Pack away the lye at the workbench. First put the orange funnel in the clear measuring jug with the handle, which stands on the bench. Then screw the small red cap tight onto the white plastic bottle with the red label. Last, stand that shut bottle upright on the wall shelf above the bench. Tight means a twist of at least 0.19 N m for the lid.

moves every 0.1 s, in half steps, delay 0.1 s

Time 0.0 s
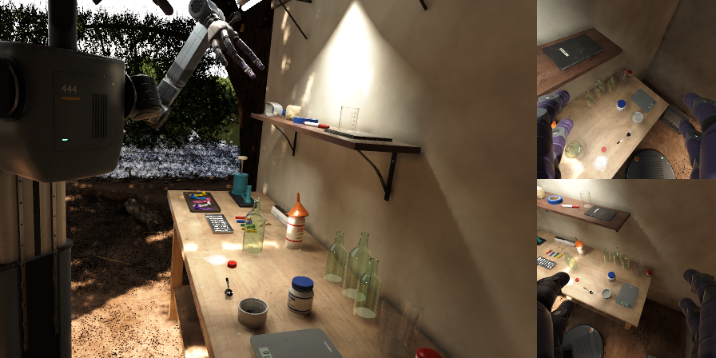C512 R467458419562561548566492425151t522413676i522587676m478587676r478413676e384508346 L479475569562566457452487413151t522588676i522412676m478412676r478588676e393525619

hold
R500502500 L500502500
R500510500e500512500 L500510500e500512500
R500522500e500522500 L500522500e500524500
R500532500e500532500 L499532499e500534500
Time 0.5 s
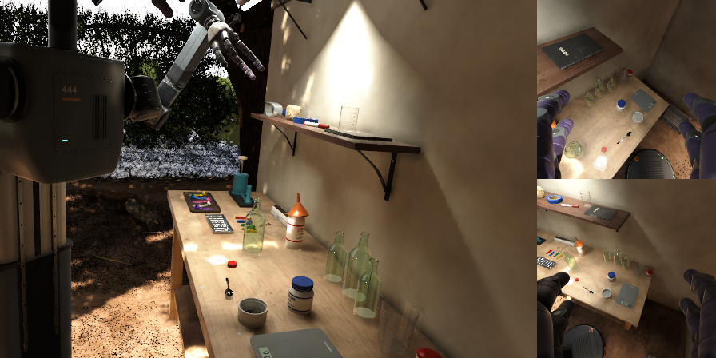C512 R467460419562561548566492425151t522413676i522587676m478587676r478413676e384511346 L479478569562566457452487413151t522588676i522412676m478412676r478588676e393528619

R500540500e497540500 L500542500e496540499
R500550500e494548497 L500550500e491546498
R499550499e496548499 L500548500e496546499
R499542499e500544500 L500542500e501542501
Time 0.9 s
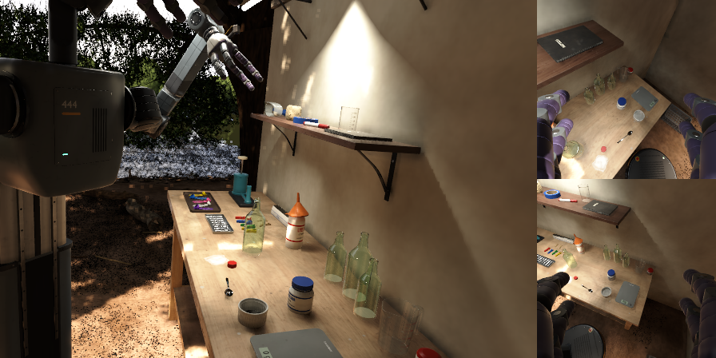C512 R467470419563561548565492425151t522413676i522587676m478587676r478413676e383520345 L479488569562566457452487413151t522588676i522412676m478412676r478588676e392538619

R500542500e501542501 L500542500e503544500
R500540500e500540500 L500540500e500540500
R500540500e500540500 L500540500e500540500
R500542500e500542500 L500540500e500542500
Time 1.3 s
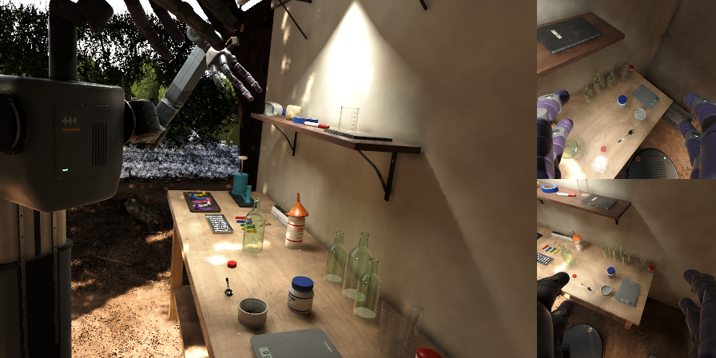C512 R467479419563561548565492425151t522413676i522587676m478587676r478413676e383529345 L479497569562566457452487413151t522588676i522412676m478412676r478588676e392547619

R500540500e500538500 L499538499e500538500
R499536499e500536500 L499536499e500536500
R499534499e500536500 L500536500e500536500
R500534500e501536501 L500536500e501536501
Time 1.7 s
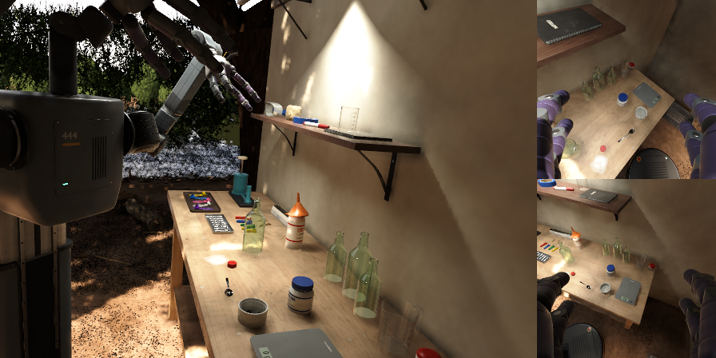C512 R467488419563561548565492425151t522413676i522587676m478587676r478413676e383538345 L479505569562566457452487413151t522588676i522412676m478412676r478588676e392555619

R500540500e500540500 L500540500e500540500
R500538500e500538500 L500538500e500538500
R500536500e500536500 L500536500e500536500
R500538500e500538500 L500536500e500538500
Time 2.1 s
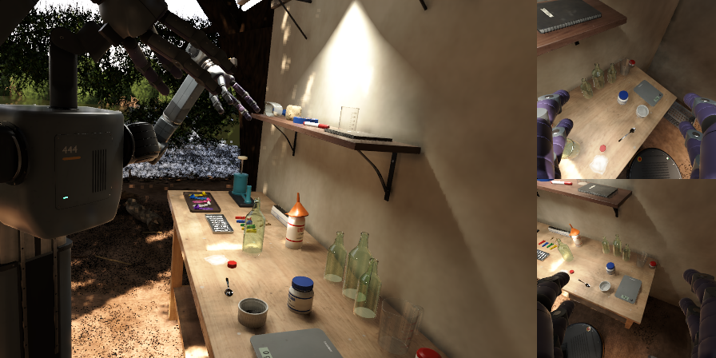C512 R467495419563561548565492425151t522413676i522587676m478587676r478413676e383544345 L479513569562566457452487413151t522588676i522412676m478412676r478588676e392562619

R500536500e500536500 L500534500e500536500
R500530500e501532501 L500532500e501532501
R500534500e501534501 L499534501e501536501
R500534500e504536501 L499534501e504536501
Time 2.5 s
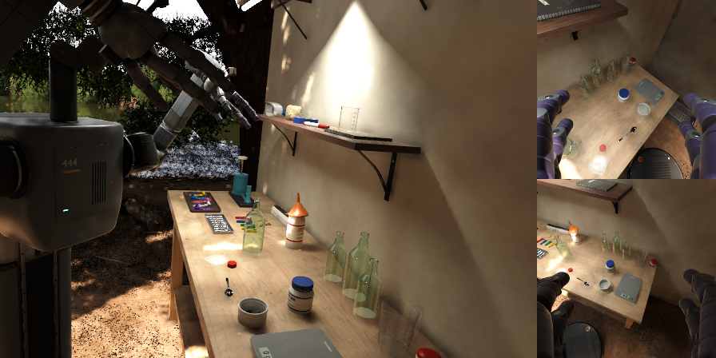C512 R467503419563561548566492425151t522413676i522587676m478587676r478413676e383552345 L479520569562566457452487413151t522588676i522412676m478412676r478588676e392569619

R500526500e506530503 L500526500e507528504
R500514500e504518501 L501514499e507518504
hold
hold
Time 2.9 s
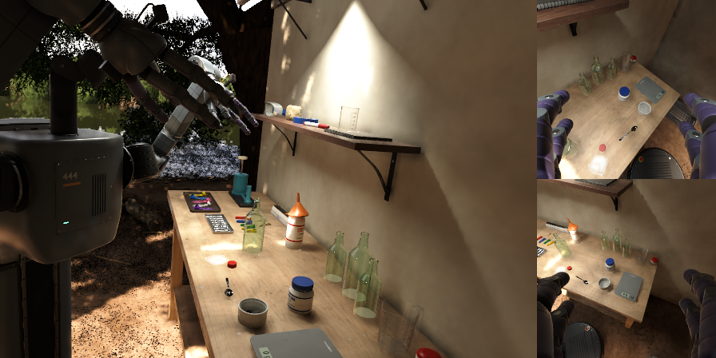C512 R468507419563561548565492425151t522413676i522587676m478587676r478413676e384558346 L479525569562566457452487413151t522588676i522412676m478412676r478588676e393575620

L497502500
R499502499
hold
L507504507497496503500t500493500i500507500m500507500r500493500
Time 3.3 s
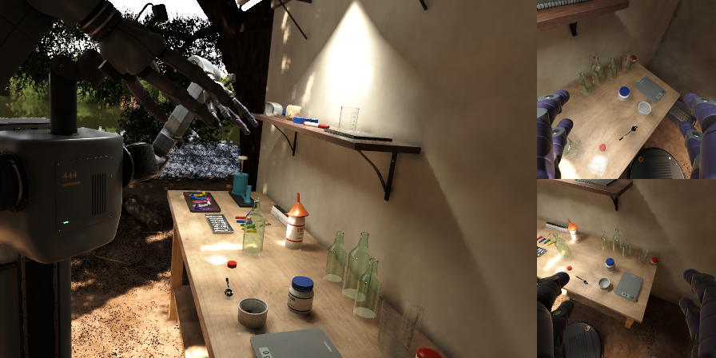C512 R467508419563561548565492425151t522413676i522587676m478587676r478413676e384558346 L479525569562566457452487413151t522588676i522412676m478412676r478588676e393575620

L525508523486488509500t500488500i500512500m500512500r500488500
L543512542475480518500t500489500i500512500m500512500r500488500
L558518561465474527500t500491500i500511500m500511500r500489500
L566528573459468530500t500494500i500504500m500504500r500496500
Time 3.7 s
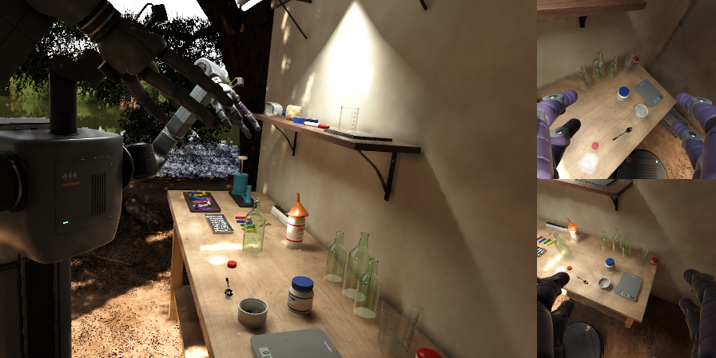C512 R467508419563561548565492425151t522413676i522587676m478587676r478413676e384558346 L487527577559566453468467412129t522575676i522426676m478426676r478574676e392573620

L566534579458466532500t500495500i500504500m500504500r500496500
L561538579458464532500t500497500i500500499m500500499r500500499
L556544578458464532500t500500501i500511501m500511501r500489501e504494501
L551550578456466531500t500503500i500501500m500501500r500499500
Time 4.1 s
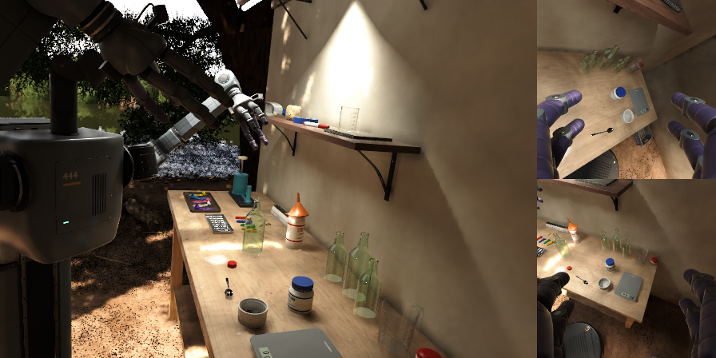C512 R467508419563561548566492425151t522413676i522587676m478587676r478413676e384558346 L501536594555564447502435424120t522570676i522430676m478430676r478570676e392570620

L547554580456466531500t500499500i500505501m500505501r500495501
L543560581456466531500t500485500i500519500m500519500r500481500
L537564579458466529500t500497500i500500499m500500499r500500499
L534566576456466528500t500501499i500495499m500495499r500505499
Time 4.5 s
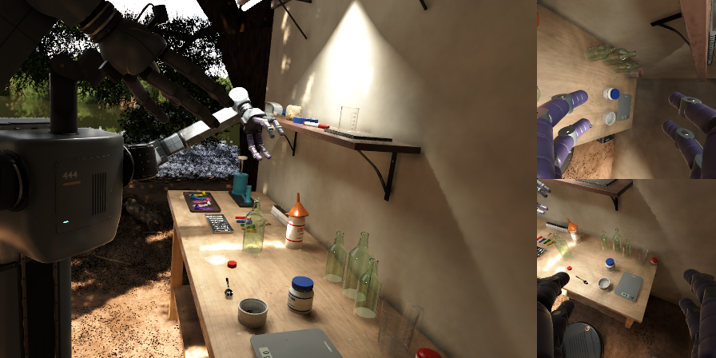C512 R468508419563561548566492425151t522413676i522587676m478587676r478413676e384558346 L511549611554558439536419454099t522562677i522444677m478444677r478556677e392569620

L531568573456466528500t500506499e506512500
L529572572456466528500e508516500
L529574569456466525500
L527578565456466525500
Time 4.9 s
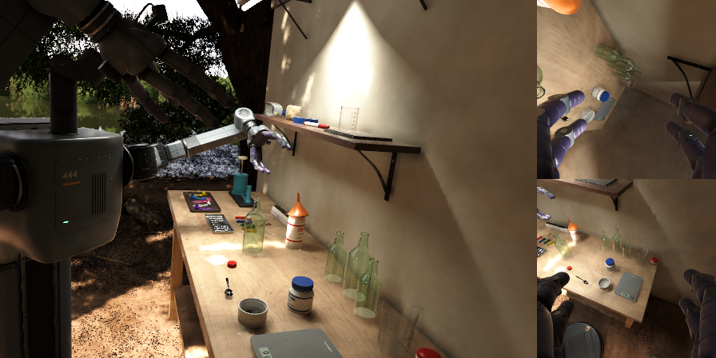C512 R468508419563561548566492425151t522413676i522587676m478587676r478413676e384558346 L518564627559548435560420495116t522568676i522433676m478433676r478567676e394572620

L525582562457468523500
L526584558456468522500
L527586554454468521500
L528588550456468519500e512534495
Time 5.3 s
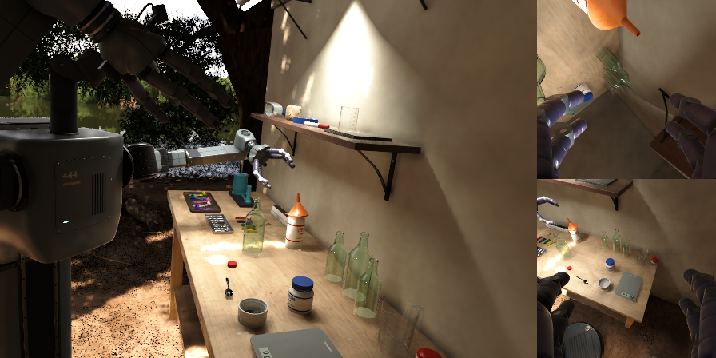C512 R467508419563561548566492425151t522413676i522587676m478587676r478413676e384558346 L524582640567537435569438536116t522568676i522433676m478433676r478568676e396576620

L528590544456468519500e512542492
L529592537454470518500
L527594530454472515500
L528594525455472514500
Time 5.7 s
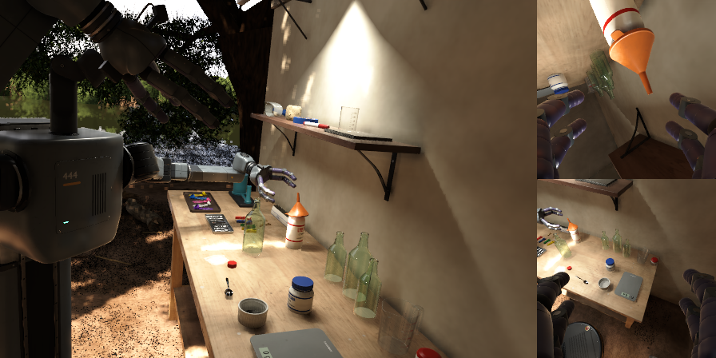C512 R468508419563561548565492425151t522413676i522587676m478587676r478413676e384558346 L531602649576524440565466568116t522568676i522433676m478433676r478568676e400585618

L527594521455472514500
L522584517460476512500
L516564512469482507500
L512542508480488504500e509530487
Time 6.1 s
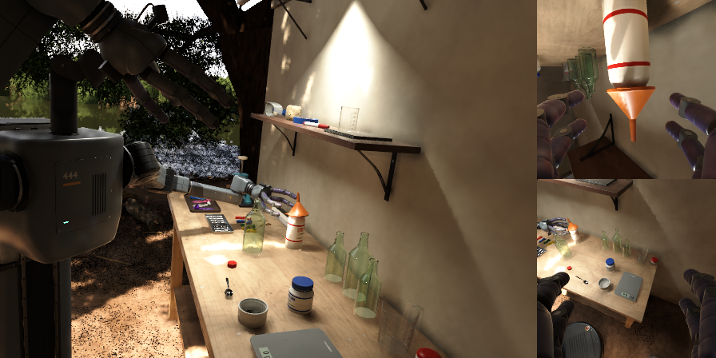C512 R468508419562561548565492425151t522413676i522587676m478587676r478413676e384558346 L536619653584514447554494584116t522568676i522433676m478433676r478568676e404594615

L506518503492494503500e502516491
hold
L499498499
hold
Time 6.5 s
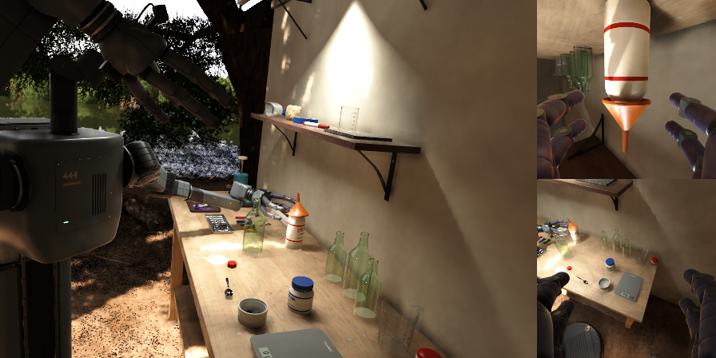C512 R468508419563561548566492425151t522413676i522587676m478587676r478413676e384558346 L537622653585513449552499586116t522568676i522433676m478433676r478568676e404596614

L506502497t500496500i500501500m500501500r500499500
L519510490t500492501i500506501m500506501r500494501
L532516483t500496500i500502500m500502500r500498500
L534520480i500502500m500502500r500498500
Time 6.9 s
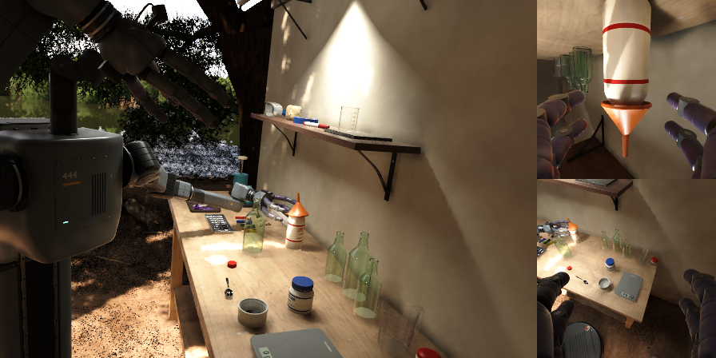C512 R467508419563561548565492425151t522413676i522587676m478587676r478413676e384558346 L540624651585513449552498586107t522562676i522436676m478436676r478564676e407597614

L534518480t500498500i500506500m500506500r500494500
L532516483t500496500i500507500m500507500r500492500
L525514487t500501500i500501500m500501500r500499500
L511508494t500502500
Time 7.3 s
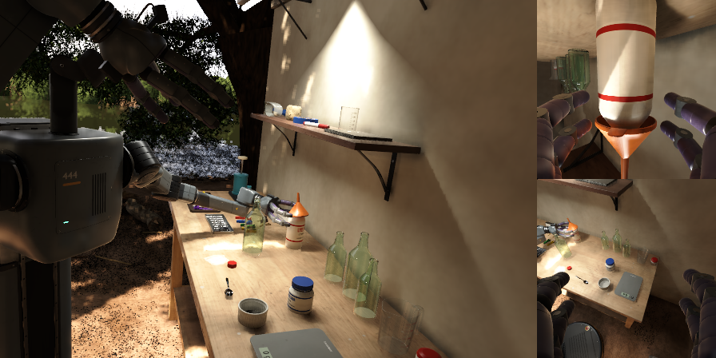C512 R468508419563561548565492425151t522413676i522587676m478587676r478413676e384558346 L547628648585513449552498586100t522560676i522441676m478441676r478559676e412599613

hold
hold
hold
Lm500504500r500496500
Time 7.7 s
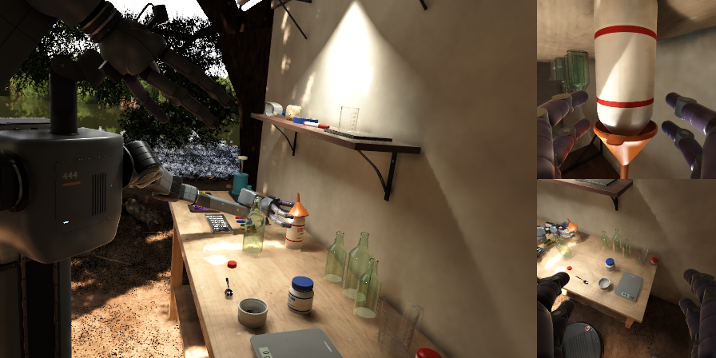C512 R467508419563561548566492425151t522413676i522587676m478587676r478413676e384558346 L547628648585513449552498586105t522563676i522438676m478438676r478562676e412599613

hold
R500500500 Lm500504500r500496500
Lm500504500r500496500
Lm500504500r500496500
Lm500504500r500496500
Lm500504500r500496500
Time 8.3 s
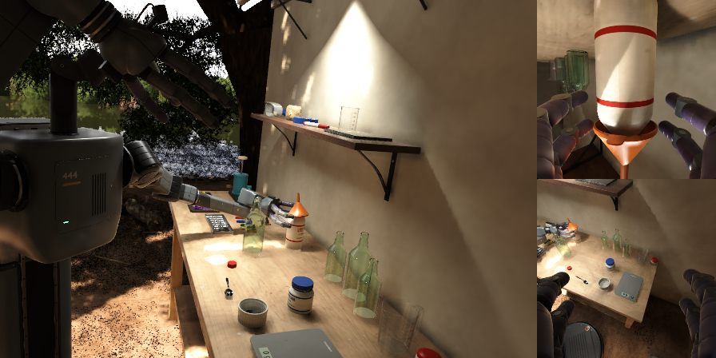C512 R467508419563561548565492425151t522413676i522587676m478587676r478413676e384558346 L547628648585513449552498586105t522563676i522438676m478445676r478555676e412599613

Lm500504500r500496500
Lm500504500r500496500
Lm500504500r500496500
Lm500504500r500496500
Lm500504500r500496500
L500494500
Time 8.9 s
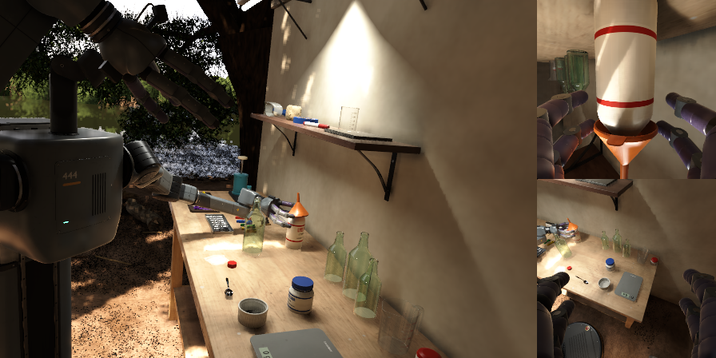C512 R468508419563561548565492425151t522413676i522587676m478587676r478413676e384558346 L547628648585513449552498586105t522563676i522438676m478447676r478553676e412599613

L500474500m500504500r500496500
L500448497
L502426491503500500500
L509414484506500497500
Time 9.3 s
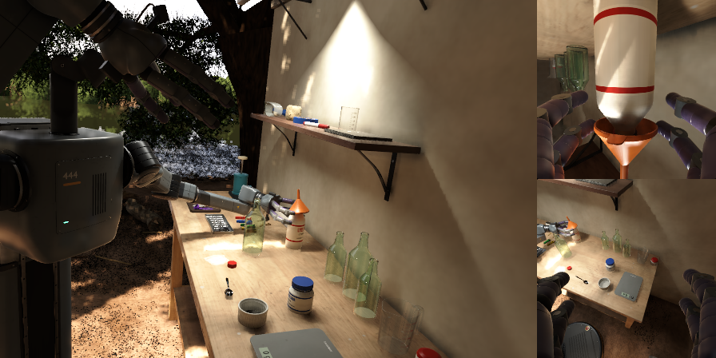C512 R468508419562561548566492425151t522413676i522587676m478587676r478413676e384558346 L547620647585514449551498586105t522563676i522438676m478447676r478552676e408595615

L521412465510502495500e483482507
L528418448515504495500
L535422437521502492500
L536428430522502490500
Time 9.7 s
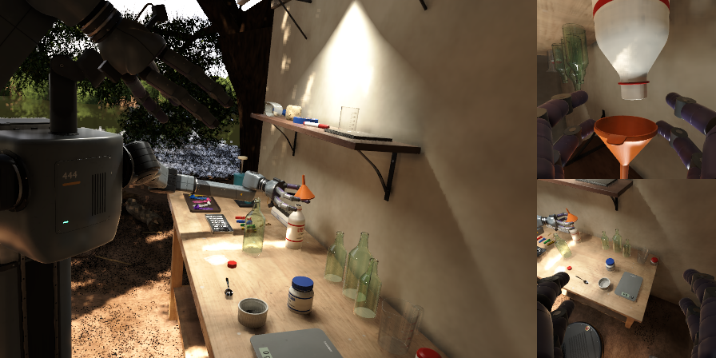C512 R468508419562561548565492425151t522413676i522587676m478587676r478413676e384558346 L552602639585516449552488584105t522563676i522438676m478447676r478552676e405590616

L533432425523502489500
L533438419526502486500
L532448413528500484500e496502499
L531456409529498483500e497506497
